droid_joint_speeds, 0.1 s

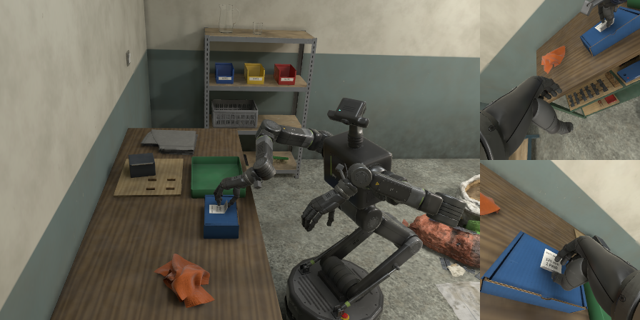R joints 118 4 -104 71 -123 84 -82, 676 -5 92, 27 -8 -96, 86 -43 28, 22, tips 15 27 123, 21 64 126, 4 64 125, -12 61 122, -28 63 110. L joints -10 107 46 113 99 -70 25, 466 341 180, 3 -1 -100, -98 21 -3, 70, tips 15 -4 125, 21 -90 125, 4 -89 125, -13 -90 122, -28 -92 108. Torso joints 167. Base. Camera 1170 1220 967, -37 -81 -46, -92 39 4

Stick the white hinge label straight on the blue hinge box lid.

[-0.11, -0.15, 0.22, -0.70, 0.52, 0.00, -0.67, 0.33, 0.005, -0.098, -0.009, -0.001, 0.061, 0.002, 0.000, 0.062, 0.006, 0.000, 0.000, 0.000, -0.006, 0.046, 0.011, 0.01, -0.02, 0.00, 0.01, 0.00, -0.01, 0.00, 0.27, 0.000, 0.000, 0.000, 0.000, 0.000, 0.000, 0.000, 0.000, 0.000, 0.000, 0.000, 0.000, 0.000, 0.000, 0.000, 0.000, 0.000, 0.000, 0.00]
